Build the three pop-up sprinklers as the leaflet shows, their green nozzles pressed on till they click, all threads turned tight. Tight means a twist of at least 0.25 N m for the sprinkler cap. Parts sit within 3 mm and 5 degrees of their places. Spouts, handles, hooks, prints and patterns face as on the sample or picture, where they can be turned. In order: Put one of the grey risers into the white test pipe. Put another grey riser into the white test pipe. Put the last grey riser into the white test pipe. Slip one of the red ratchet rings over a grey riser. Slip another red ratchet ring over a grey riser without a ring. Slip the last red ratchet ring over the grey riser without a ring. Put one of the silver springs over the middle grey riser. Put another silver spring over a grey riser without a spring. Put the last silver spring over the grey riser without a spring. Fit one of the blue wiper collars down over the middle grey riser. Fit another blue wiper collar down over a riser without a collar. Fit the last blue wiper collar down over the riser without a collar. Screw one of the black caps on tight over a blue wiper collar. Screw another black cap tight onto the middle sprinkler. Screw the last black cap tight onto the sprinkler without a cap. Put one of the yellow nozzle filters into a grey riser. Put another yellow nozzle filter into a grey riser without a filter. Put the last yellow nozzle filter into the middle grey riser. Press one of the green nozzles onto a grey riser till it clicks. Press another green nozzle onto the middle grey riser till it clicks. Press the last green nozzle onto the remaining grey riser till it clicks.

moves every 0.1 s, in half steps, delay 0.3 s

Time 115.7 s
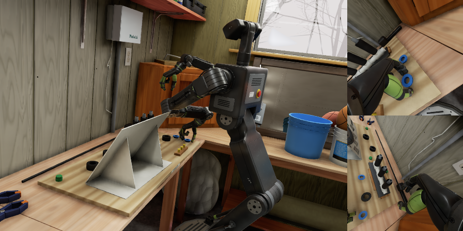C514 R499563687499600500405499469035t515522624i524572626m506572626r490540566l478539560e591531720 L540638666501600499589499454043t515482624i523424625m506424625r490460566l478461560e505577606

Lt500497500i500504500m500504500r500500501
Lt500499500i501500500m500501500
Lt500495499i500502500m500502499r500500499l500500499
Lt501491498i500504499m500504498r500500497l500500497
Lt501489498i499505499m500505498
Lm500505499r500500497l501500497
Lt501490498i499505499m500506499r500500497l501500498
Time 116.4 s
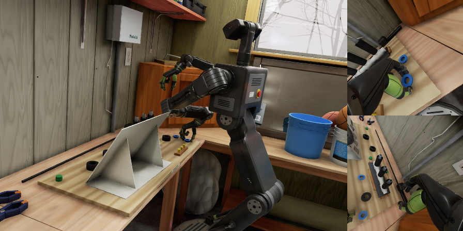C514 R499563687499600500405499469035t515522624i524572626m506572626r490540566l478539560e591531720 L540638666501600499589499454036t515479624i524428625m506427625r490460566l479461560e505577606

Lr500500497l500500498
Lr500500497l500500498
hold
L499494497r500499497l500499498
L497472496
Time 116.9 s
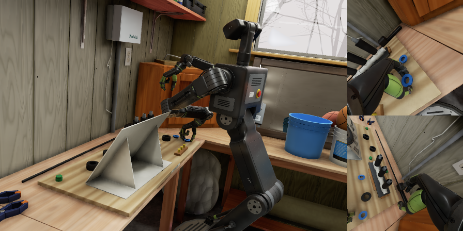C514 R499563687499600500405499469035t515522624i524572626m506572626r490540566l478539560e591531720 L540638666501600499589499454034t515477624i524429625m506428625r490460561l479460555e504577606

L494444495500502500500e480476504
L480422490500504500500t500490498r499499498l500499498e464462500
L462410486500506500500e452454489
L446410482500506500500e442450473
L433420478500506500500r500498499e440448463
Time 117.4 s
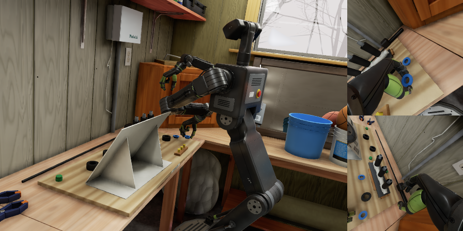C514 R499563687499600500405499469035t515522624i524572626m506572626r490540566l478539560e591531720 L539630666501600499588499453034t516477624i524429625m506428625r490459558l479459553e503575606

L423430475500506500500
L417436474500508500500
L413444472500508500500
L411450472500506500500
L407456472500506500500e455452420
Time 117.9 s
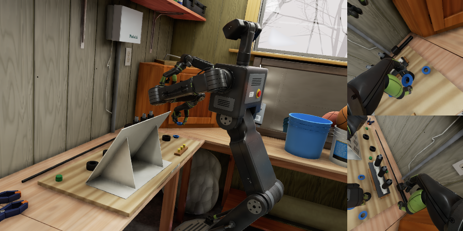C514 R499563687499600500405499469035t515522624i524572626m506572626r490540566l478539560e591531720 L521609661501600499585499448034t515477624i524429625m506428625r490457556l478459551e487562598

L405460471500508500500
L403464470500506500500
L403468470500506500500
L401474471502506501500
L402480472502506501500e493474429
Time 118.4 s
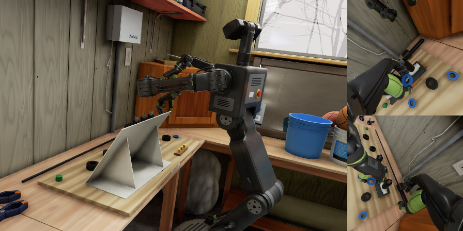C514 R499563687499600500405499469035t515522624i524572626m506572626r490540566l478539560e591531720 L496597653501600499581499442034t515477624i524429625m506428625r490457556l478459551e474549577

L419492475500506500500
L440500481
L470502489
hold
L503498499
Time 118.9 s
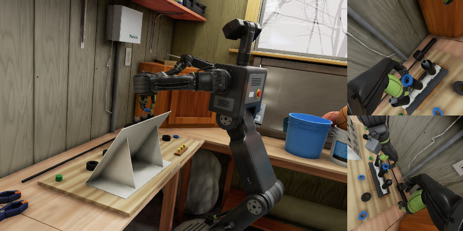C514 R499563686499600500405499469035t515522624i524572626m506572626r490540566l478539560e591531720 L471592646501600499578499437034t515477624i524429625m506428625r490457556l478459551e471542557

L503498499
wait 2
L503498499
L504498502
L504498502500502500500
hold
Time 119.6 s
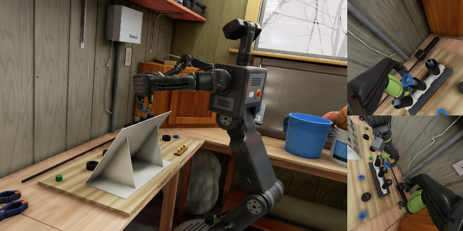C514 R499563686499600500405499469035t515522624i524572626m506572626r490540566l478539560e591531720 L469593645501600499578499437034t515477624i524429625m506428625r490457556l478459551e471542554

hold
hold
L504500497501500503500
L505504498500500504500
L505508498
L504508500
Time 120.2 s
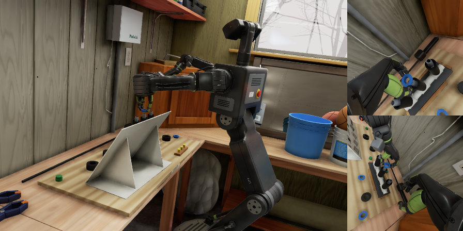C514 R499563686499600500405499469035t515522624i524572626m506572626r490540566l478539560e591531720 L469593646501600499577499437034t515477624i524429625m506428625r490457556l478459551e471542555

L503510499
L503510499
L503508499
L503506499
hold
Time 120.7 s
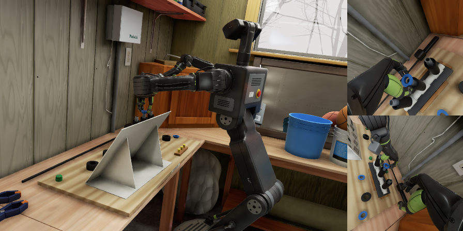C514 R499563686499600500405499469035t515522624i524572626m506572626r490540566l478539560e591531720 L469595646499600499577500437034t515477624i524429625m506428625r490457556l478459551e472544555

L503498499
hold
hold
hold
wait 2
L501498498
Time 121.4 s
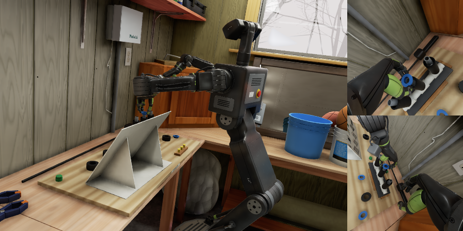C514 R499563686499600500405499469035t515522624i524572626m506572626r490540566l478539560e591531720 L470597646500600499577500437034t515477624i524429625m506428625r490457556l478459551e472544555

L501502498
L501504498t500492499i500504500m500504499
Lt500497500i500501500m500501500
Lt500501500i500499500m500499500
Lt500503500i500497500m500497500
Li500497500m500497500
hold
Lt500502500r500501502l500501502
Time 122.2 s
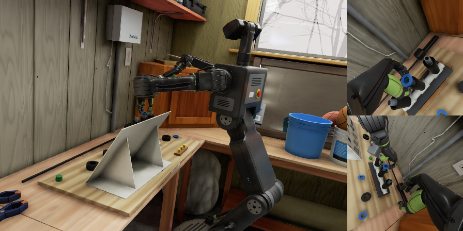C514 R499563686499600500405499469035t515522624i524572626m506572626r490540566l478539560e591531720 L469597645499600499577500437036t515479624i524428625m506427625r490457556l478459551e472545555

Lr500502506l501502505
Li500499500r500501504l500501504
L500488500r500503504
L500480500499500497500t500499500i500501500m500501500r500501506l500501505
L501480498r500500502l500500502
L501484498r500500502l501500502
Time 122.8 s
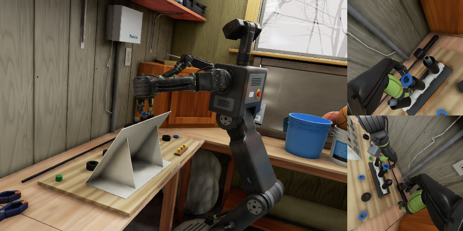C514 R499563686499600500405499469035t515522624i524572626m506572626r490540566l478539560e591531720 L469597645500600499577500437042t515482624i524425625m506425625r490459560l478460555e472545555

Lr500500502l501500501
L503496499r500500502
hold
Lt500489500i500511500m500511500
Lt500496500i500502500m500502500
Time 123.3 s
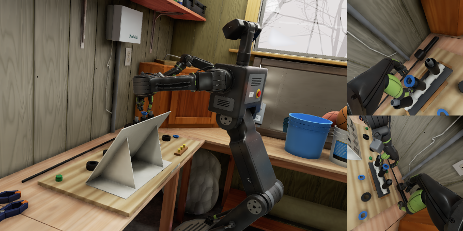C514 R499563686499600500405499469035t515522624i524572626m506572626r490540566l478539560e591531720 L469594645501600499577499437040t515481624i524426625m506425625r490460565l479461558e472543555

Lt500497500i500503500m500503500
Lt500496500i500505500m500505500
Lt500496500i500505500m500505500
Lt500496500i500505500m500505500
Lt500497499m500502499
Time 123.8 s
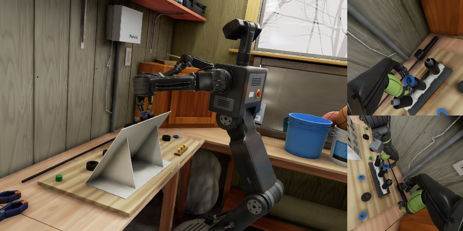C514 R499563686499600500405499469035t515522624i524572626m506572626r490540566l478539560e591531720 L469594645501600499577499437031t515475624i524430625m506430625r490460566l479461559e472543555

Lt501493499i499504499m500504499r500500498l500500499
L503500499t500499500i500501500m500501500r499500500l500500501
L503504499t500496499i500503499m500502499r500500499l500500499
L503510499t499502501i500499501m500499501r500500501l500500501
L504516497
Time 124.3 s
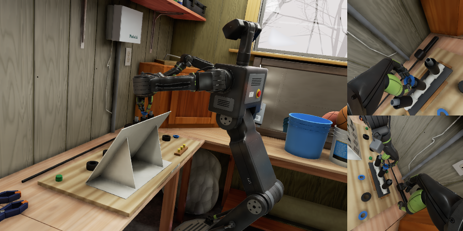C514 R499563686499600500405499469035t515522624i524572626m506572626r490540566l478539560e591531720 L469594645501600499577499437017t515469624i524437625m506437625r490460566l479461559e472543555

L502522496t500503501i500497501m500498501
L502524496t500503500
L501522498t500503500
L501520498i500498500
L504518497
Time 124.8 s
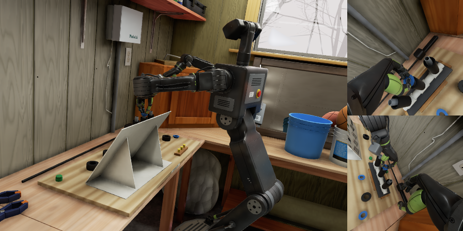C514 R499563686499600500405499469035t515522624i524572626m506572626r490540566l478539560e591531720 L469597645501600499577499437016t515468624i523438626m506437625r490460566l478461560e472545555

L504514497
L504510497t500501501
hold
L502506496500500500500i501499500
hold
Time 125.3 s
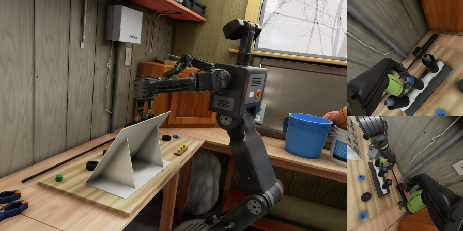C514 R499563686499600500405499469035t515522624i524572626m506572626r490540566l478539560e591531720 L469601645501600499577499437019t515470624i523436625m506436625r490460566l478461560e472547554

hold
Lm501500500
hold
hold
hold
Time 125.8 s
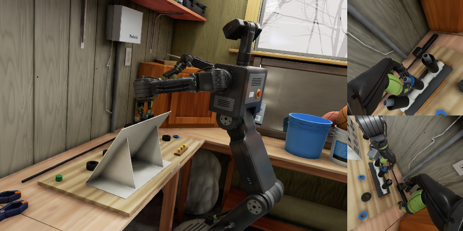C514 R499563686499600500405499469035t515522624i524572626m506572626r490540566l478539560e591531720 L469601645500600500577500437019t515470625i524436625m506437625r490460566l478461560e472547554

hold
Li500500501
R504496502 L503498499t500507500i500492501m499492501
R515484514 L506474501t500518499i500481500m499481500
R529474532 L513452509500498500500t500515499i500479499m499485500
R545480554 L544452529501496503500t500508499i499490499e495480547
R556496563 L575468546499494502500t500501500i499500500m500499500
R551514559 L590484556500494500500i500504500
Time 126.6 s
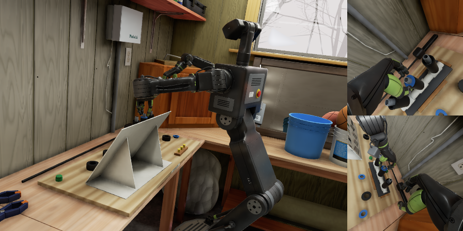C514 R501561689499600500405499469035t515522624i524572626m506572626r490540566l478539560e592531721 L470598646501600500578499437042t515481625i524424626m506424626r490460566l478461560e472546554

R534520539 L590496556500494500500
R516514517 L587506554500492500500
L584516551500492500500e528516597
R499498497 L583526548500494500500e535520591
L581534547500494500500e542526586
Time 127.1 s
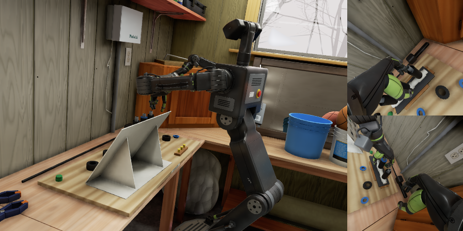C514 R512562702499600500405499469035t515522624i524572626m506572626r490540566l478539560e606533724 L490593659500600500581500441050t515485624i524421625m506421625r490460566l478461560e473546573

L575548546501494498500e548532578
L568560543501492498500
L558572536500492500500
L547582528500494500500
L533588519500494500500
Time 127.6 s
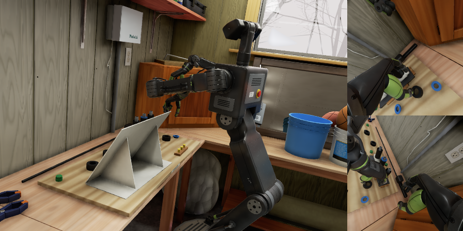C514 R512563703499600500405499469035t515522624i524572626m506572626r490540566l478539560e606533724 L511603673500600499585499447049t515485624i524421625m506421625r490460566l478461560e483552598

R497498496 L523590512502494501500e539544515
L513580506503496499500e530534508
L505558503501496498500
L500530500500498500500
hold
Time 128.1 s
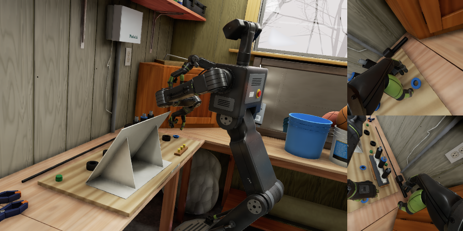C514 R511563703499600500405499469035t515522624i524572626m506572626r490540566l478539560e606533724 L522626679500600499588499452049t515485624i524421625m506421625r490460566l478461560e496565607

hold
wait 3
L500498496
L498498495
hold
hold
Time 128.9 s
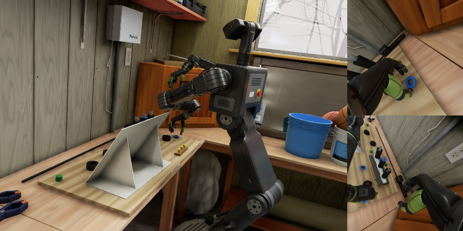C514 R511563703499600500405499469035t515522624i524572626m506572626r490540566l478539560e606533724 L522632680500600499588499453049t515485624i524421625m506421625r490460566l478461560e499569608

L501498498
L503504499
L503512499503500499500
L502518496
L500520496
L501518498
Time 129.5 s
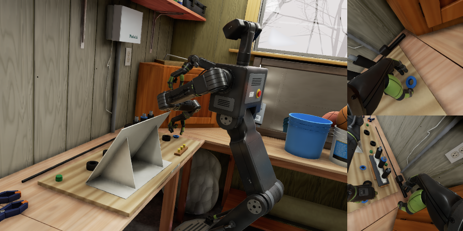C514 R511563703499600500405499469035t515522624i524572626m506572626r490540566l478539560e606533724 L522633680501600499588499453049t515485624i524421625m506421625r490460566l478461560e499569607

L501512498
hold
L499500497500500500500
Lt500494500i500506500m500506500
L501498498t500499500i500501500m500501500
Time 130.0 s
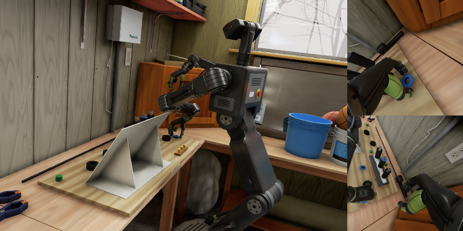C514 R511563703499600500405499469035t515522624i524572626m506572626r490540566l478539560e606533724 L522638680501600500588499453049t515485624i524421625m506421625r490460566l478461560e500572607

Lt500494499i500502500m500503499r500500499l501500499
Lt500496500i500504500m500505500r500500501l501500500
Li500504500m500505500r500500501
Lt500497500i500504500m500504500
Lt500501500i500504500m501500500
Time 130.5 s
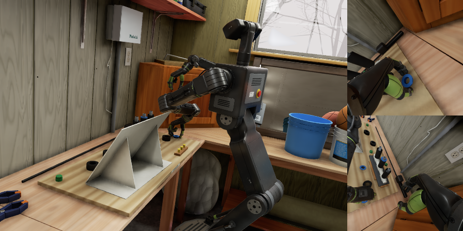C514 R511563703499600500405499469035t515522624i524572626m506572626r490540566l478539560e606533724 L522638680501600500588499453044t515482624i524423625m506423625r490460566l479461560e500572607

hold
Lt500499500i500499500m500501500r500500499
Lt501492499i499500500m500503499r500500498l500500499
Lt501491499i499502500m499504499r500500497l500500497
Lr500500497
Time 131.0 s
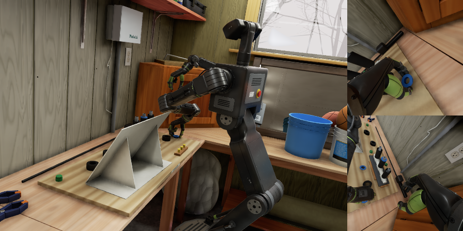C514 R511563703499600500405499469035t515522624i524572626m506572626r490540566l478539560e606533724 L522638680501600500588499453037t515480624i524429625m507427625r490460567l479461560e500572607

Lt500493499i500504499m500505499r500500497l501500497
Lt500492499i500505499m500506499r500500497
Lr500500497l501499498
Lt500491498r500500497l500500498
Ll500500498
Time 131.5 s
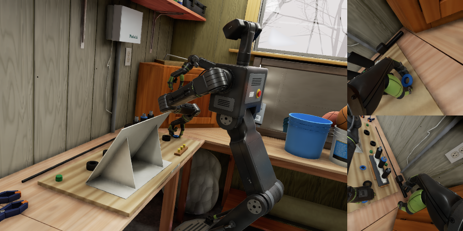C514 R511563703499600500405499469035t515522624i524572626m506572626r490540566l478539560e606533724 L522638680501600500588499453035t515478624i523429625m506428625r490460563l479461557e500572607

L499494497t500490498r500499497l500500498
L499470497l500499498
L497442496500504500500e479472503
L487418491500510500500t500490498m500506498r499499498l500499499e462456495
L474406489500516500500l500499499e453448483
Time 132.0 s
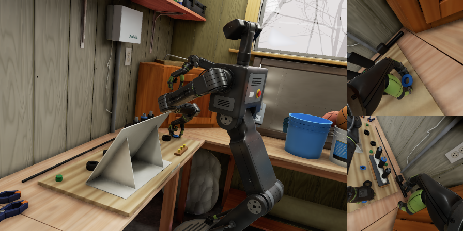C514 R511563703499600500405499469035t515522624i524572626m506572626r490540566l478539560e606533724 L522637679501600499588499453034t515478624i524429625m506429625r490460558l479460553e500572606

L458402486500518500500t500489498r500499499e446442473
L446408482500518500500i499505499r500498499l500499499e444440463
L436416480500518500500
L428424478500518500500
L420432476500518500500
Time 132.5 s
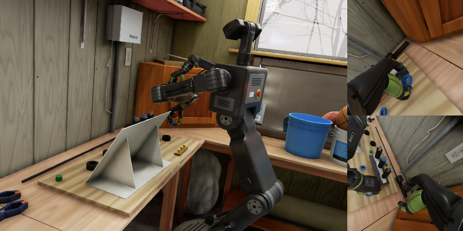C514 R511563703499600500405499469035t515522624i524572626m506572626r490540566l478539560e606533724 L515614677501600500582499443034t515478624i524430625m506429625r490458556l478459551e490560603

L414440475500520500500
L408450474500520500500
L408460474500518500500
L420478476500514500500e482476446
L440494481500510500500
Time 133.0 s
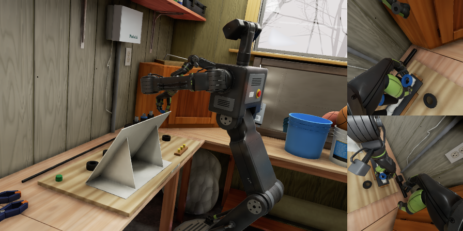C514 R511563703499600500405499469035t515522624i524572626m506572626r490540566l478539560e606533724 L493596672501600500571499429034t515478624i523430625m506429625r490457556l478458551e477547587

L468500488
hold
L501498498
hold
hold
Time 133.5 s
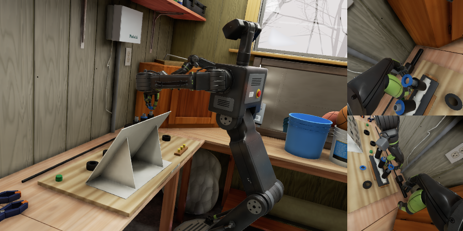C514 R511563702499600500405499469035t515522624i524572626m506572626r490540566l478539560e606533724 L477593668501600500564499423034t515478624i523430625m506429625r490457556l478458551e472542574

hold
hold
L503500499
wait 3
L502500496
L502504496
L504508497501500503500
L503510499
